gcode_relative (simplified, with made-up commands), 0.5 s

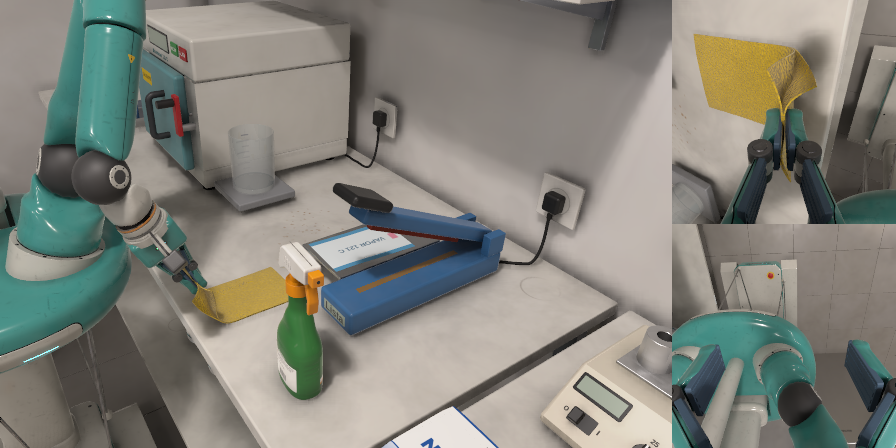R 345 -170 365, 0 0 -100, 0 -100 0, 96. L 320 303 70, 0 44 -90, 0 -90 -44, 3. Camera 1027 89 596, -71 49 -51, 56 83 2

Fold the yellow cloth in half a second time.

T2 G91 G1 X-0.3 Y50.6 Z19.7 A-19.9 B0.0 C0.2 S0.4
